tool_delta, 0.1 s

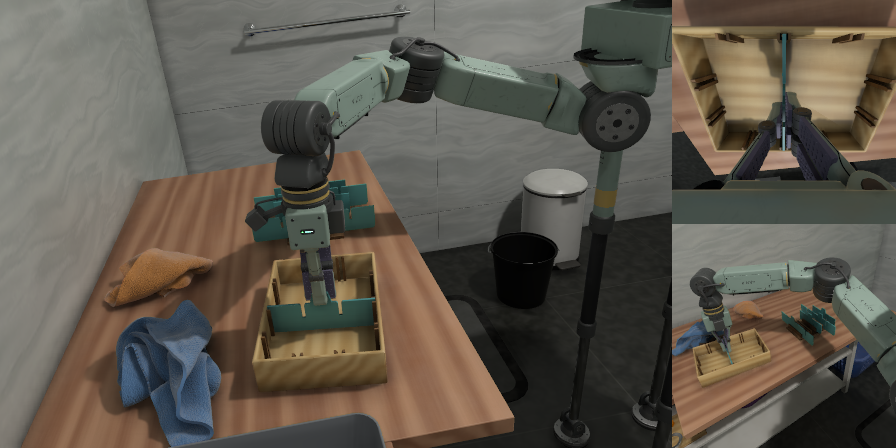R -69 442 667, 0 100 0, 1 0 100, 3. Camera 517, -5 45 89, 99 10 0

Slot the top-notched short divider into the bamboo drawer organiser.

R500500502500500500497
